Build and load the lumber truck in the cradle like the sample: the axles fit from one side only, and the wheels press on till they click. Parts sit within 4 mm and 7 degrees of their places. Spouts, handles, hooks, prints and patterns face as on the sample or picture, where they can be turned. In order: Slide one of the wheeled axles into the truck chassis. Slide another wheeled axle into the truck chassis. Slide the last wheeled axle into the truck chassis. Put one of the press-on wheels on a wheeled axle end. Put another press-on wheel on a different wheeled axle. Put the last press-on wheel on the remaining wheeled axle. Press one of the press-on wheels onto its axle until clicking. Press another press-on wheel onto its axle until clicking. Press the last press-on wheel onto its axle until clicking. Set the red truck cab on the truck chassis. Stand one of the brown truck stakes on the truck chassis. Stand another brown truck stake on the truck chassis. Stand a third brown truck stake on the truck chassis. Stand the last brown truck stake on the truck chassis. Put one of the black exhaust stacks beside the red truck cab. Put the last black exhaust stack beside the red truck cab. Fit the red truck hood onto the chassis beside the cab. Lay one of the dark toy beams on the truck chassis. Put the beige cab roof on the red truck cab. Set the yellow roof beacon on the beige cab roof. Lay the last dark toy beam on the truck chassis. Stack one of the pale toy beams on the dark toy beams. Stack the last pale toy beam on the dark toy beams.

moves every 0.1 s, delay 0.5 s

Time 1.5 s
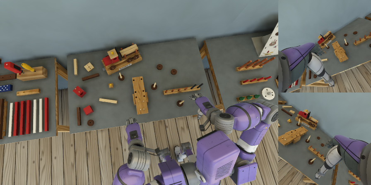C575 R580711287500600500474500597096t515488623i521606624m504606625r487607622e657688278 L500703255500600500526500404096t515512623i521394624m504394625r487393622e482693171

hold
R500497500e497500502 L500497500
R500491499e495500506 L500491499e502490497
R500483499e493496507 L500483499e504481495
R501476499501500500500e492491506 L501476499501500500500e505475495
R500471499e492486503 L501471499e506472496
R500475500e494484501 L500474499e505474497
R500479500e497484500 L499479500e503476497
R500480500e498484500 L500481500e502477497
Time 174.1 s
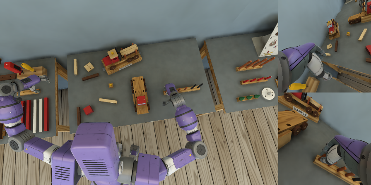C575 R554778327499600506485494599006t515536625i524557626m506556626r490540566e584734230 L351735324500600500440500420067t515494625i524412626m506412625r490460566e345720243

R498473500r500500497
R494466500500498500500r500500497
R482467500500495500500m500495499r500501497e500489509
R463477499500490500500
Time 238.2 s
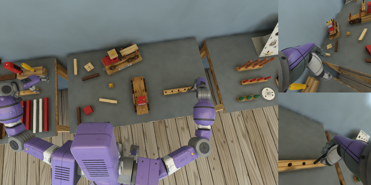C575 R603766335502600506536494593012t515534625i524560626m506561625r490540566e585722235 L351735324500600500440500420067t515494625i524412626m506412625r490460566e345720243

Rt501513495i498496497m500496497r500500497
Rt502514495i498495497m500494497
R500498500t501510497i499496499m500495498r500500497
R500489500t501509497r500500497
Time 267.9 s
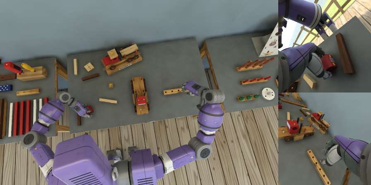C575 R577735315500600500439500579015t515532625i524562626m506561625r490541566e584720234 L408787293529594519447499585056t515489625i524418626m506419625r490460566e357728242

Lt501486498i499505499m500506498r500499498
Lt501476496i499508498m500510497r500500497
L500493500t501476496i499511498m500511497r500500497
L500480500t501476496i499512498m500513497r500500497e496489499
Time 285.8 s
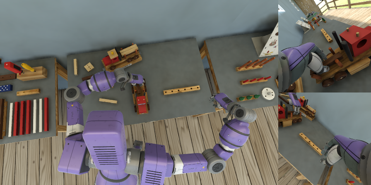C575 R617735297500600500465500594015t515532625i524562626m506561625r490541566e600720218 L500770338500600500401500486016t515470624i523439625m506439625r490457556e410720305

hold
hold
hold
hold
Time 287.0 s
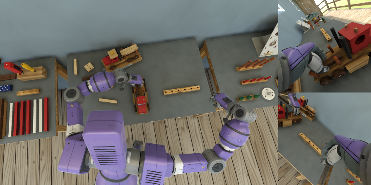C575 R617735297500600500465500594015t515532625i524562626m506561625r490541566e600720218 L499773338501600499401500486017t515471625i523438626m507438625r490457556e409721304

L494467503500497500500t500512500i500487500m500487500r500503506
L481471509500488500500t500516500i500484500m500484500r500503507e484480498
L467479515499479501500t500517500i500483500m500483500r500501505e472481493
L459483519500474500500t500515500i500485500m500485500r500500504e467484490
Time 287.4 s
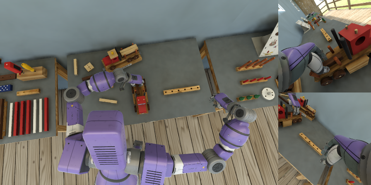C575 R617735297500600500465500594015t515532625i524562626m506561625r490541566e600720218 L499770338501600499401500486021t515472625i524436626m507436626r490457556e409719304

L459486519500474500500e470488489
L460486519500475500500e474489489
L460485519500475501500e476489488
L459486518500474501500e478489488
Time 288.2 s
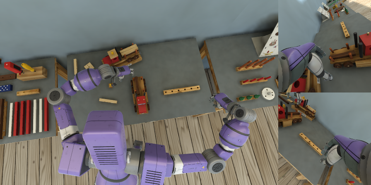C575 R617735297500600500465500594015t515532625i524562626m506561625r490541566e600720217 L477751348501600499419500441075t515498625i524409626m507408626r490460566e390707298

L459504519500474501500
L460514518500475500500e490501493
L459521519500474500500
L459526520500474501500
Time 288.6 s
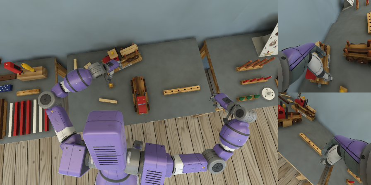C575 R617735297500600500465500594015t515532625i524562626m506561625r490541566e600720218 L457745356501600499452500413075t515499625i524408626m507408626r490460566e383704294

L460530519500474501500
L460531518500475501500
L459532519500474501500
L460531519500474501500e507510505
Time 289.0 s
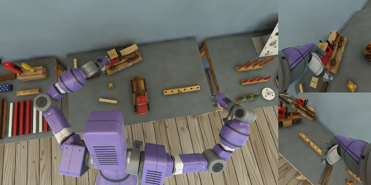C575 R617735297500600500465500594015t515532625i524562626m506561625r490541566e600720218 L442749363501600500482500402075t515499625i524408626m507408626r490460566e379705291

L461531518501475500500e509509507
L462529518501476500500
L466528516500478501500
L473521513500483501500
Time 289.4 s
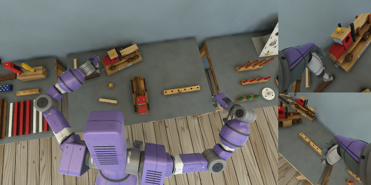C575 R617735297500600500465500594015t515532625i524562626m506561625r490541566e600720218 L425761371501600499520499402075t515499625i524408626m507408626r490460566e379710291

L482514508501488501500
L491508504501493500500
hold
L500500500
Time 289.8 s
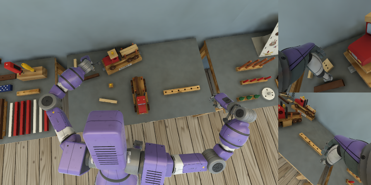C575 R617735297500600500465500594015t515532625i524562626m506561625r490541566e600720218 L408774379501600500554499416075t515499625i524408626m507408626r490460566e383715294

hold
hold
hold
hold
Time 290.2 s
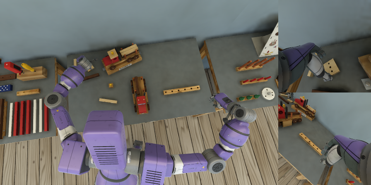C575 R617735297500600500465500594015t515532625i524562626m506561625r490541566e600720218 L402779381500600500566500425075t515499625i524408626m507408626r490460566e385717295

L500508501
L500516501499501501500
L500521500
L500519500
L499517500
L500513500
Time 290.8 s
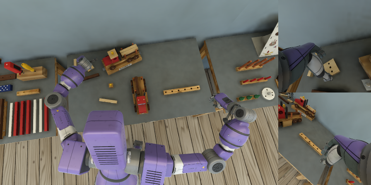C575 R617735297500600500465500594015t515532625i524562626m506561625r490541566e600720218 L402780382500600500566500425075t515499625i524408626m507408626r490460566e386718295

L500508500
hold
hold
hold
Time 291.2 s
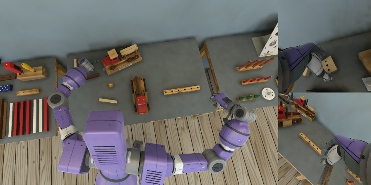C575 R617735297500600500465500594015t515532625i524562626m506561625r490541566e600720218 L401788382499600499565500424075t515499625i524408626m507408626r490460566e388721296

Lt500497500i500503500m500505500
hold
Li500503500
Lt500498500i500503500m500505500
Lt500497500i500503500m500505500
Li500503500m500505500
Lt500497500i500503500m500505500
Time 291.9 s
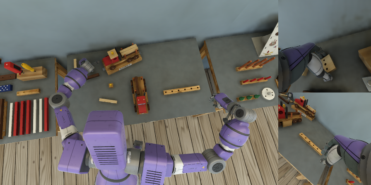C575 R617735297500600500465500594015t515532625i524562626m506561625r490541566e600720218 L401790382499600499565500424072t515497625i524410626m507411626r490460566e388722296

Lt500497500i500504500m500505500
Lm500505500
Lt500502500i500504500m500501500
Li500504500
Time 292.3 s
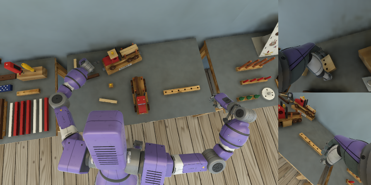C575 R617735297500600500465500594015t515532625i524562626m506561625r490541566e600720218 L401790382499600499565500424064t515494625i524414626m507416626r490460566e388722296

Li500505500
Lt500501500i500505500
Li500501500m500501500
Lt500492500i500503499m500504499
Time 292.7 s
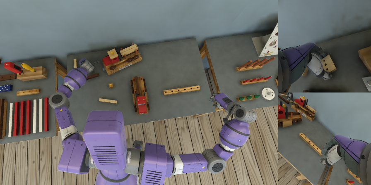C575 R617735297500600500465500594015t515532625i524562626m506561625r490541566e600720218 L401790382499600499565500424059t515493625i524418626m506420626r490460566e388722296

Lt501483499i499506499m500508498r500500497
Lt501478498i499509498m500510497
Lt501481499i499510499r500500497
L500493500t501479498i499512498m499512497r500500497
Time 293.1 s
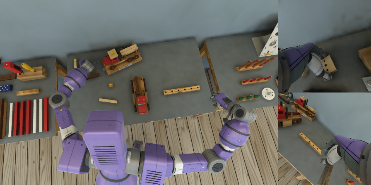C575 R617735297500600500465500594015t515532625i524562626m506561625r490541566e600720218 L401790382499600499565500424058t515495625i524422626m506422625r490460566e388722296

L500481500m499511498e496488499
L507470495500504500500r500500497e489483496
L518467486500511500500e483482492
L529472477500517500500r500499497
L537474472500521500500
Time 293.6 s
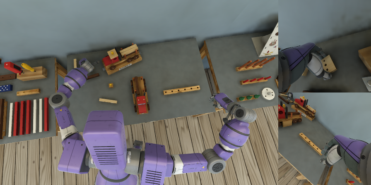C575 R617735297500600500465500594015t515532625i524562626m506561625r490541566e600720218 L401789382499600499565500424055t515492625i523423625m507423625r490460562e388722296

L542478469499524500500
L543478469499526500500r500499499
L543478469499526499500e489489492
L543478468500525499500e492488494
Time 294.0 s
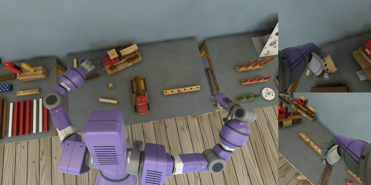C575 R617734297500600500465500594015t515532625i524562626m506561625r490541566e600719217 L408777377499600500554501416055t515493625i523423625m506423625r490459558e382715293

L543478468500525500500t500479498r500499499
L543477468499526500500
L543479469499526500500
L542481470499525499500
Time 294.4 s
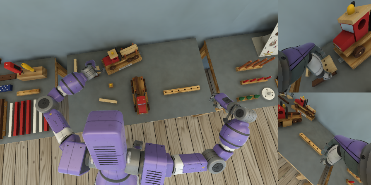C575 R617735297500600500465500594015t515532625i524562626m506561625r490541566e600720218 L426768364499600500522500402055t515493625i523423625m506423625r490458557e376712288

L543482469499525499500e506490505
L543484468500525499500
L544485468500526500500
L544488467499526500500
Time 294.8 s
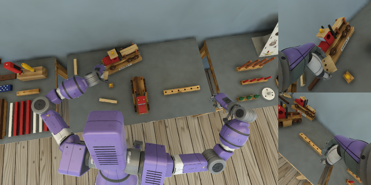C575 R617735297500600500465500594015t515532625i524562626m506561625r490541566e600720218 L444758351499600501485500401055t515493625i523423625m506423625r490457556e375708288

L545488467499526500500
L545490467500526499500e520493513
L546490467500527499500
L544490467499526500500
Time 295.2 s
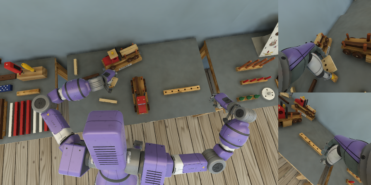C575 R617735297500600500465500594015t515532625i524562626m506561625r490541566e600720218 L465751336499600501446500416055t515493625i523423625m506423625r490457556e379705291

L544489468499526500500
L545490467500527499500
L542495469500524499500e534496512
L537502473500521499500e531499510
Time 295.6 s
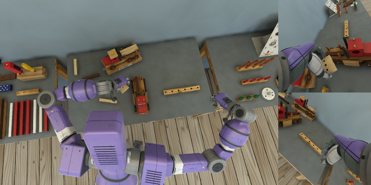C575 R617735297500600500465500594015t515532625i524562626m506561625r490541566e600720218 L481747324499600501421500439055t515493625i523423625m506423625r490457556e388702297

L526510481500515499500e523505507
L512519490499508500500e512512504
L503515498e503511502
L500509500e501508501
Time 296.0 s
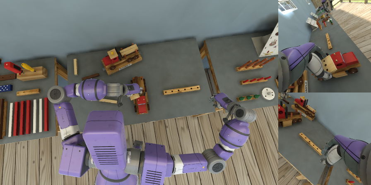C575 R617735297500600500465500594015t515532625i524562626m506561625r490541566e600719217 L502743309500600501403500475055t515493625i523423625m506423625r490457556e402701303

Le499502500
hold
hold
hold
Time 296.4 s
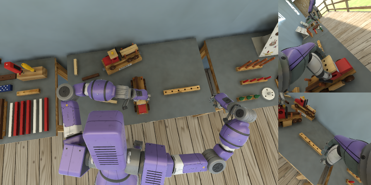C575 R617735298500600500465500594015t515532625i524562626m506561625r490541566e600719218 L507750305500600500401500486055t515493625i523423625m506423625r490457556e408704305

hold
hold
L500501501
L501502502501500501500
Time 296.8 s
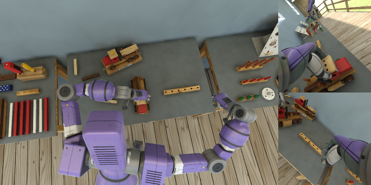C575 R617735297500600500465500594015t515532625i524562626m506561625r490541566e600720217 L507750305500600500401500486055t515493625i523423625m506423625r490457556e408704305

L502503503
L502504503501501501500
L501505503
L501505502501500500500
L501505501
L500505499
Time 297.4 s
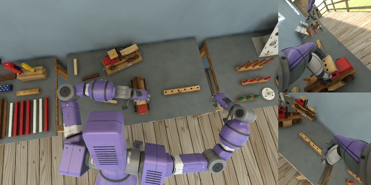C575 R617735297500600500465500594015t515532625i524562626m506561625r490541566e600720218 L507750306499600501401500486055t515493625i523423625m506423625r490457556e409704305

L500505500
L500506500
L500507500
L499507500
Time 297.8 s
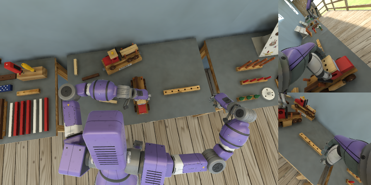C575 R617735297500600500465500594015t515532625i524562626m506561625r490541566e600720218 L508752307499600502401499486055t515493625i523423625m506423625r490457556e410706305

L499507500
hold
hold
Lt502478498
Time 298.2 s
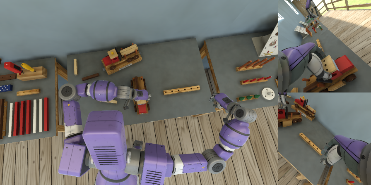C575 R617735297500600500465500594015t515532625i524562626m506561625r490541566e600720217 L508754307499600503401499486055t514493625i523423625m506423625r490457556e410707305

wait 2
Lt501489500i500505500m500505499
L500502500t500501500i500501500m500501500
Li500499500m500499500
L499499500t500501500i500498500m500498500
L499490500t500501500i500498500m500498500
L498480501t500502500i500497500m500498500
L491473505500497500500t500504500i500491500m500490500r500501504
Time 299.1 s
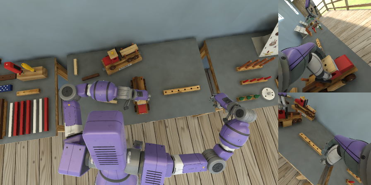C575 R617735297500600500465500594015t515532625i524562626m506561625r490541566e600720218 L508755307499600502401500486056t514494624i523423625m506423625r490457556e410707305

L481471512500492500500t501502500i500491500r500502506
L468480520500487500500t501499500r500503507e469486490
L457492526499484500500m500498500r500501505
L452500528499482499500t500498500r500500504
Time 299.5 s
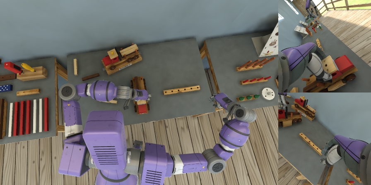C575 R617735297500600500465500594015t515532625i524562626m506561625r490541566e600720218 L507750307499600502401499486062t514496624i523419625m506420625r490457556e409705305

L452505528499481499500
L455511528500482500500
L456518527500483500500
L457526526500483500500e473509482
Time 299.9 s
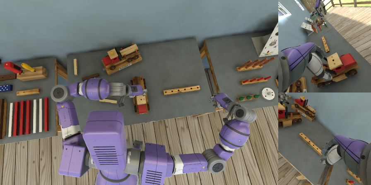C575 R617735297500600500465500594015t515532625i524562626m506561625r490541566e600719217 L492743316499600502406500467070t515497624i524411625m506411625r490460564e398701301

L461531524500485500500
L463535522500486500500
L464537521500486500500
L467535520500487500500
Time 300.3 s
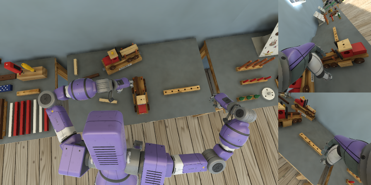C575 R617735297500600500465500594015t515532625i524562626m506561625r490541566e600719217 L473749327500600501418501443070t515496624i523411625m506411625r490459565e382705293

L469532519500488500500
L475526515500490500500
L483518510500493500500
L492510505
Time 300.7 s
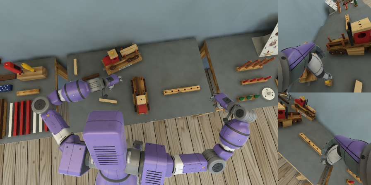C575 R617735297500600500465500594015t515532625i524562626m506561625r490541566e600720217 L459761335500600501429501429070t515496624i523411625m506411625r490459565e374710286

L497503502
hold
hold
hold
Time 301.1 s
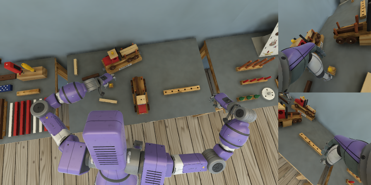C575 R617735297500600500465500594015t515532625i524562626m506561625r490541566e600720217 L448773342500600500441500419070t515496624i523411625m506411625r490459565e370715283

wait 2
L501508500t500495500i500506500m500506500
L501517500500499501500t500489500i500512500m500511500
L500522500t500489500i500512500m500512500e502505502
L500520500t500489500i500512500m500512500
L500517500t500490500i500507500m500511500
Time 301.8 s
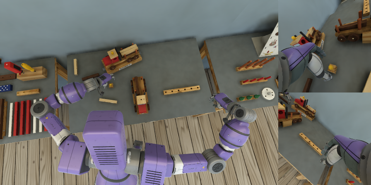C575 R617735297500600500465500594015t515532625i524562626m506561625r490541566e600720217 L448773342500600500441500419070t515496624i523411625m506411625r490459565e370715283

L500513499t500491500i500505500m500505500
L500508500t500497500i500504500m500503500
L500503500i501500500
Lt500496499i500503500m500504499
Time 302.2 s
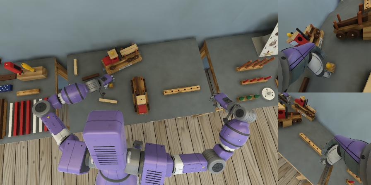C575 R617735297500600500465500594015t515532625i524562626m506561625r490541566e600720218 L448782342499600500441500419041t515483625i524427625m506426625r490459565e371717283

Lt500498500i500501500m500501500
Lt500494499i499503499m500503499
Lt500500501i500499500m500499500
Lt500499500i500502500m500502500
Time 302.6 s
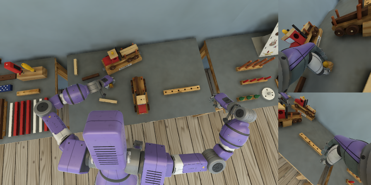C575 R617735297500600500465500594015t515532625i524562626m506561625r490541566e600720218 L448785342499600500442500419032t515477625i524431625m506430625r490459565e372719284

Lt500496500i500503500m500504500
Lt500495500i500504500m500504500
Lt500495500i500504500m500504500
Lt500496500i500504500m500504500
Lt500496500i500504500m500504500
Lt500496500i500504500m500504500
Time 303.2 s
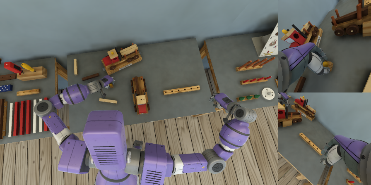C575 R617735297500600500465500594015t515532625i524562626m506561625r490541566e600720218 L448785342499600500441500419024t515473624i524434625m506434625r490459565e372719284

Lt500501500i500504500m500499500
Li500505500
Lt500494498i500501499m500503499
Lt501487497i499502499m500506499r500500498
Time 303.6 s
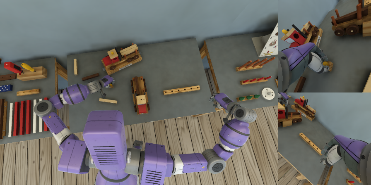C575 R617735297500600500465500594015t515532625i524562626m506561625r490541566e600720218 L448785342499600500441500419013t515467625i524439625m506439625r490459565e372719284

Lt501489497i499501499m500505499r500500497
L500499500t501490497i499503499m500505498
L500491500t500490497i499505498m500506497r500500497
L501480500r500500497
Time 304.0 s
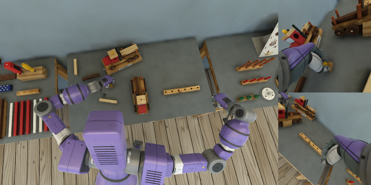C575 R617735297500600500465500594015t515532625i524562626m506561625r490541566e600720218 L448785342499600500441500419013t515468625i524442626m506439625r490459565e372719284

L504469497500501500500
L510463494500503500500t500489497r500499497
L521463487500506500500
L531467481500509500500r500499497e511486511
